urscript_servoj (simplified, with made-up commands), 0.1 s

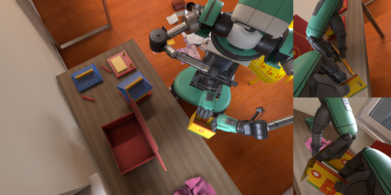R joints 101 39 -86 125 31 -74 82, 538 12 193, 36 17 -92, 90 19 39, 0, tips 14 40 124, 20 53 125, 4 51 125, -12 49 122, -27 50 110. L joints 107 43 -83 87 119 -71 -55, 558 81 197, 9 -3 -100, 10 99 -2, 0, tips 15 -39 124, 20 -51 126, 4 -51 125, -13 -50 122, -27 -49 109. Torso joints 151. Base. Camera 901 -145 1135, -30 -16 -94, -47 88 0
right: servoj([1.7594, 0.6780, -1.5016, 2.1879, 0.5400, -1.2897, 1.4382])
right: rq_move(255)
right: set_thumb([0.014, 0.040, 0.124])
right: set_index([0.020, 0.053, 0.125])
right: set_middle([0.004, 0.051, 0.125])
right: set_ring([-0.012, 0.049, 0.122])
right: set_little([-0.027, 0.050, 0.110])
left: servoj([1.8622, 0.7422, -1.4449, 1.5225, 2.0685, -1.2459, -0.9597])
left: rq_move(255)
left: set_thumb([0.015, -0.039, 0.124])
left: set_index([0.020, -0.051, 0.126])
left: set_middle([0.004, -0.051, 0.125])
left: set_ring([-0.013, -0.050, 0.122])
left: set_little([-0.027, -0.049, 0.109])
set_torso([0.151])
set_base([0.000, 0.000, 0.0000])

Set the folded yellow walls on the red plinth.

right: servoj([1.7586, 0.6794, -1.5002, 2.1899, 0.5385, -1.2903, 1.4424])
right: set_thumb([0.015, 0.059, 0.117])
right: set_index([0.020, 0.040, 0.119])
right: set_middle([0.004, 0.047, 0.123])
right: set_ring([-0.011, 0.045, 0.120])
right: set_little([-0.034, 0.049, 0.110])
left: servoj([1.8611, 0.7363, -1.4444, 1.5155, 2.0663, -1.2447, -0.9601])
left: set_thumb([0.016, -0.059, 0.117])
left: set_index([0.020, -0.040, 0.121])
left: set_middle([0.005, -0.045, 0.122])
left: set_ring([-0.012, -0.049, 0.121])
left: set_little([-0.028, -0.049, 0.109])
set_base([0.000, 0.000, 0.0003])
